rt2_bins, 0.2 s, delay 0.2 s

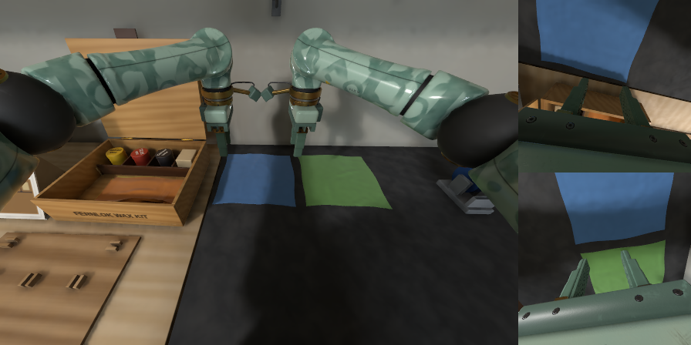R 637 -101 157, 0 0 -100, 100 1 0, 50. L 638 94 157, 0 1 -100, -100 0 0, 50. Base. Head 0 42. Camera 215 0 437, 74 0 -67, 0 -100 0

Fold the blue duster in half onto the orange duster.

0 128 128 128 128 128 128 139 128 128 128 128 128 128 139 129 127 128 128 128
